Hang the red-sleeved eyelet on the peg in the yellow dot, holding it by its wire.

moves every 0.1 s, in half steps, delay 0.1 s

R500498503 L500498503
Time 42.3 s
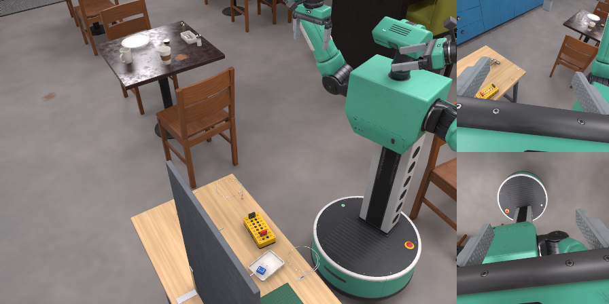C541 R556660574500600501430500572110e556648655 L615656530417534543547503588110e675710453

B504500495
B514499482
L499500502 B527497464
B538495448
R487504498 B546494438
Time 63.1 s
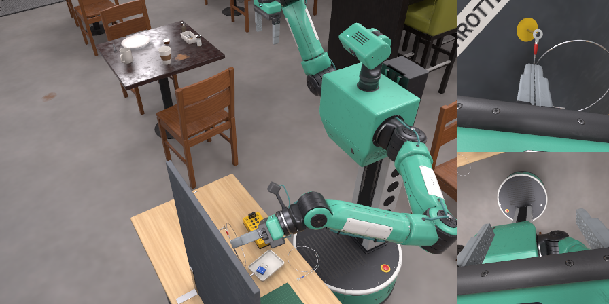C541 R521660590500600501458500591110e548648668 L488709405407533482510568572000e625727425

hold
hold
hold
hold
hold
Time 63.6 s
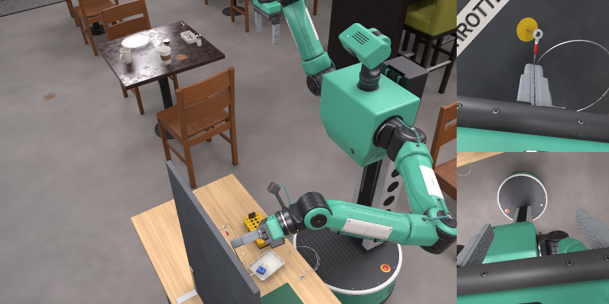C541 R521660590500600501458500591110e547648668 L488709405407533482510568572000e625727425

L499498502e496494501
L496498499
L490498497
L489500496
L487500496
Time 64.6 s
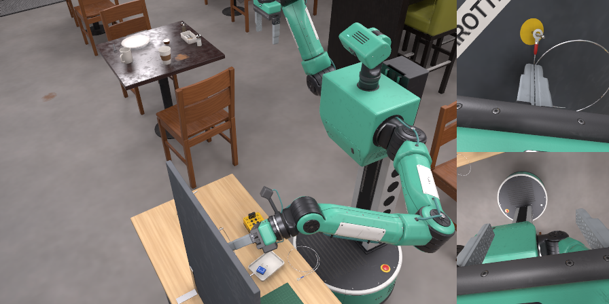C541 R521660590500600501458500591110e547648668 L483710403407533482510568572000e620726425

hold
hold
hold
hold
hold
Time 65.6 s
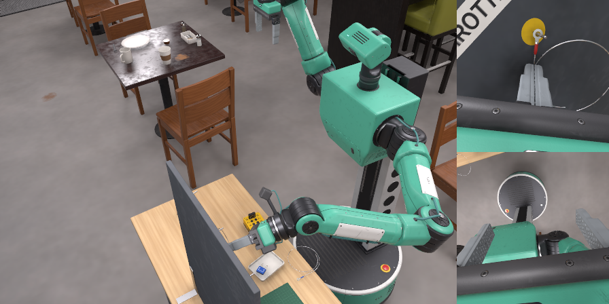C541 R521660590500600501458500591110e547648668 L483710402407533482510568572000e620726425

hold
hold
hold
L507496504
L517492507
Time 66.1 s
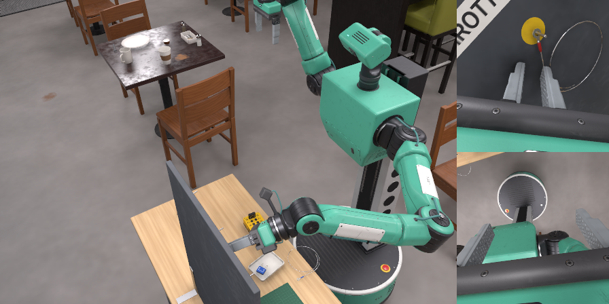C541 R521660590500600501458500591110e547648668 L483710402407533482510568572022e620726425

L532490510
L546488513
L558490516
L567494519
L573500521
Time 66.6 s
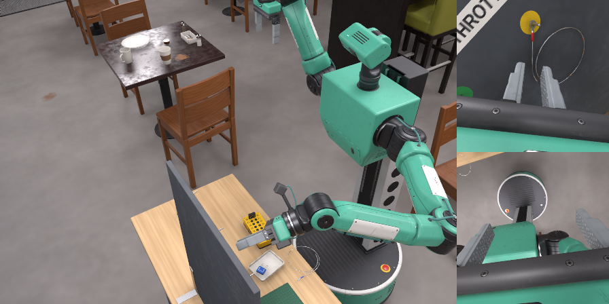C541 R521660590500600501458500591110e547648668 L494708404407533482510568572022e628727424

L577504522
L575506522
L569506522
L557504518
L541502515
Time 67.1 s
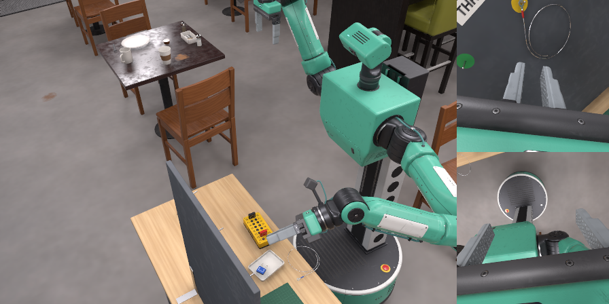C541 R521660590500600501458500591110e547648668 L512710409407533482510568572022e647730424

L526500510
hold
hold
hold
hold
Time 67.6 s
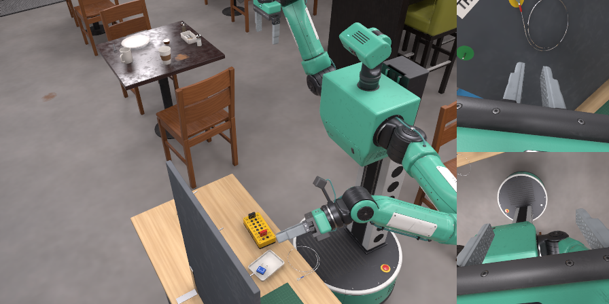C541 R521660590500600501458500591110e547648668 L517711410407533482510568572022e653730424

hold
hold
hold
hold
hold
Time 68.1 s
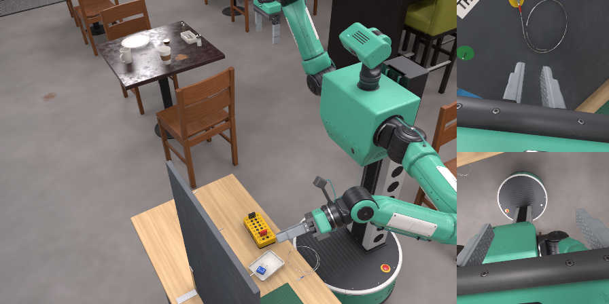C541 R521660590500600501458500591110e547648668 L517711410407533482510568572022e653730424

hold
hold
hold
hold
hold
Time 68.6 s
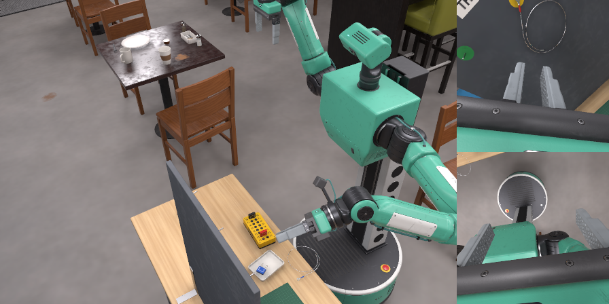C541 R521660590500600501458500591110e547648668 L517711410407533482510568572022e653730424

hold
hold
hold
hold
hold
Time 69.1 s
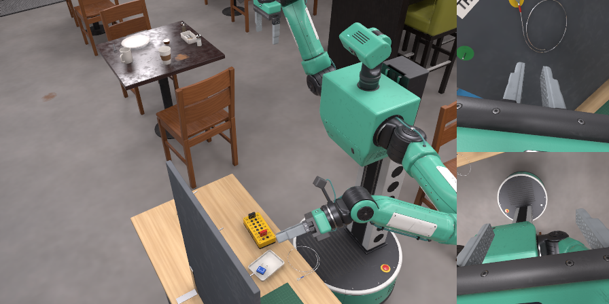C541 R521660590500600501458500591110e547648668 L517711410407533482510568572022e653730424

hold
hold
hold
hold
hold
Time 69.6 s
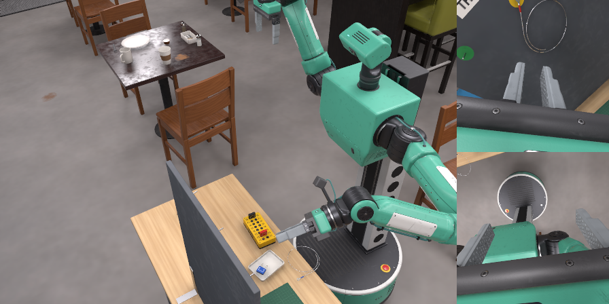C541 R521660590500600501458500591110e547648668 L517711410407533482510568572022e653730424

done
